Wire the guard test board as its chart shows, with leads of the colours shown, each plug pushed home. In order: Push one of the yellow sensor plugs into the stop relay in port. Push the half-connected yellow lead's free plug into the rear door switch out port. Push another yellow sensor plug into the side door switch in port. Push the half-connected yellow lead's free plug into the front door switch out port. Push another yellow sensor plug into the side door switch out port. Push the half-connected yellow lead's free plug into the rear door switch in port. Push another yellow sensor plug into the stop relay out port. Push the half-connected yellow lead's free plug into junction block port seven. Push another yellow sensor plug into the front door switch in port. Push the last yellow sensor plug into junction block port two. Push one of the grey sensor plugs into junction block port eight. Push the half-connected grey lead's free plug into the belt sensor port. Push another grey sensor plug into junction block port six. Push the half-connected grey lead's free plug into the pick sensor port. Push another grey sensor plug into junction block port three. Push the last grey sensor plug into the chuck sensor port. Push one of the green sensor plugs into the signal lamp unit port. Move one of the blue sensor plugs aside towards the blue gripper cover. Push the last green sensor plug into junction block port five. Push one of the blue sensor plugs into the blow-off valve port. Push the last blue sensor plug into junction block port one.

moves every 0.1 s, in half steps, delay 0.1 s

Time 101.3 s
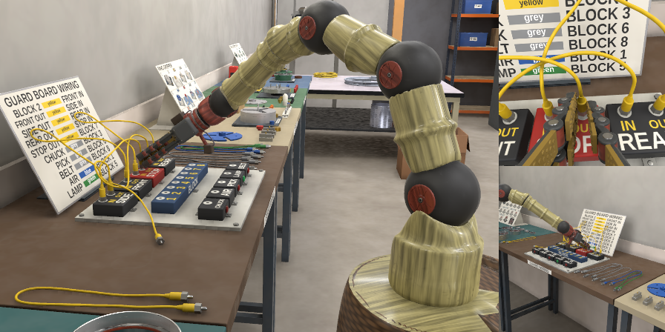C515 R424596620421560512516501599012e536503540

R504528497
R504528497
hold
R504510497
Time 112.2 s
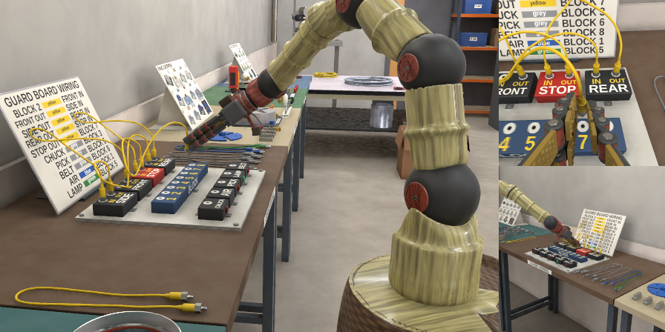C515 R457586624421560511513499599012e554490535

hold
hold
hold
hold
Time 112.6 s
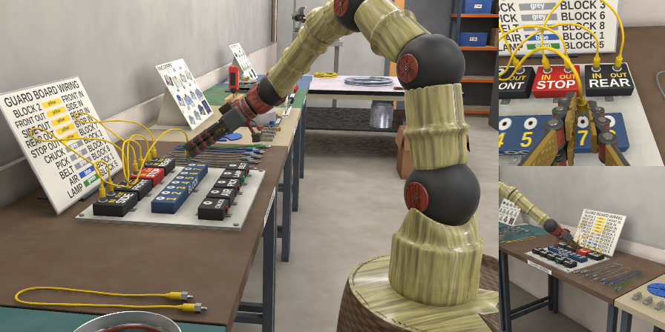C515 R457589623421560511514499599012e553492536

R503510499
R503520499
R503522499
R503514499
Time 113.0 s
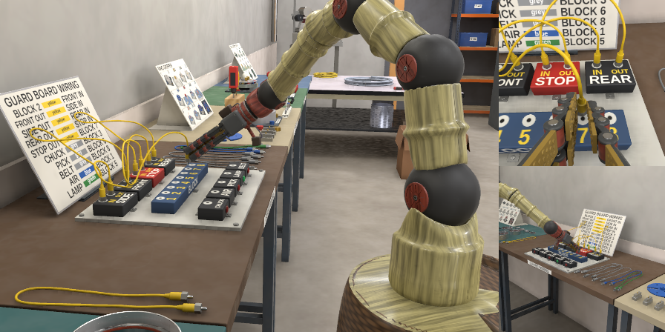C515 R457593623421561511514500599012e553493537

R504510497
R504508497
R504508497
R504508497
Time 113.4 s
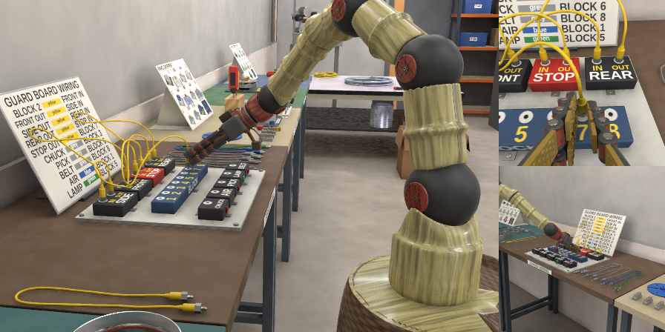C515 R457595623421560511514499599012e552494538

R503508499
hold
hold
R504512497
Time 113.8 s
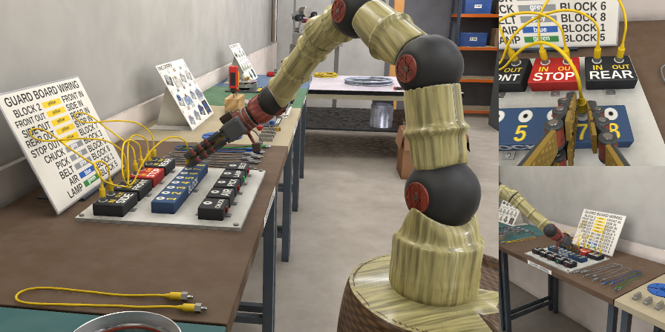C515 R457596623421560511514499599012e552495538

R504516497
R504524497
R505528498
hold
